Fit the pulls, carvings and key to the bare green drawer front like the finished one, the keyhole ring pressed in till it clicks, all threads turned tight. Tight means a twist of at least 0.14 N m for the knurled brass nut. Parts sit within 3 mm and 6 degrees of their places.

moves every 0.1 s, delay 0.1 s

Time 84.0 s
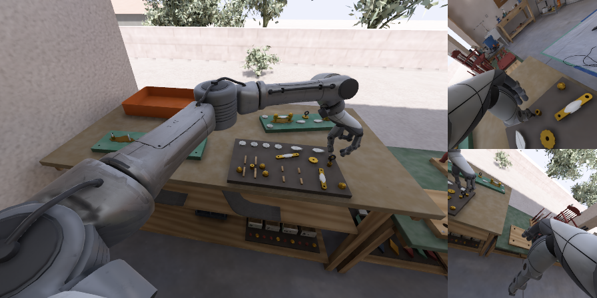C539 R651554270500600500549500587103t509490633i525612635m507613635r489613631e609485166 L598596370500600500406500533021t515468634i525432636m507431635r489456571e493545352 E529539

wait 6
Lt499503501i500494501m500503498
Lt497515503i498481503m499515486
Lt495530501i495467501m499522466
Lt495535498i492466497m500515459
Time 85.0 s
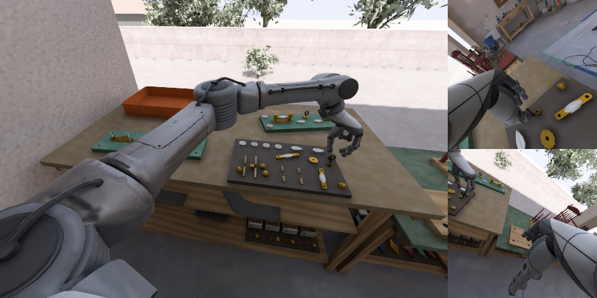C539 R651554270500600500549500587103t509490633i525612635m507613635r489613631e609485166 L598596370500600500406500533032t514478637i524417639m506443625r489456571e493545352 E529539

Lt496526496i494477495m501504468
Li496490497m501501483
Lm501502493
Lm500500494
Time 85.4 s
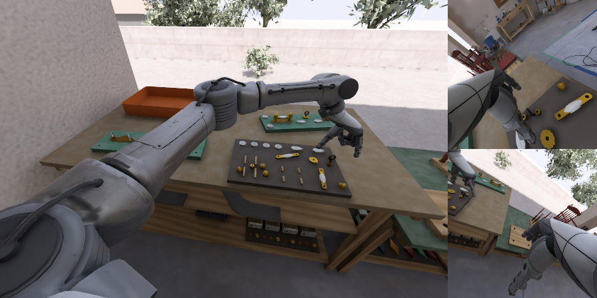C539 R651554270500600500549500587103t509490633i525612635m507613635r489613631e609485166 L598596370500600500406500533073t509509633i517388634m506453585r489456571e493545352 E529539

Lm500499496
hold
hold
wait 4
L498498500500497500500t501497501i500505501
